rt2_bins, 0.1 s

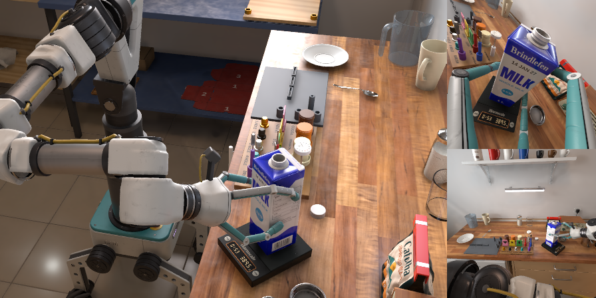R 536 -513 1056, 67 60 -45, 65 -76 -3, 81, tips 0 -57 199, 33 26 199, -32 28 199. Base. Camera 582 -1231 1770, -16 76 -63, 98 21 0

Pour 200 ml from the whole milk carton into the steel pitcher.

0 128 128 128 128 128 128 75 128 125 128 136 131 128 124 130 128 128 128 128
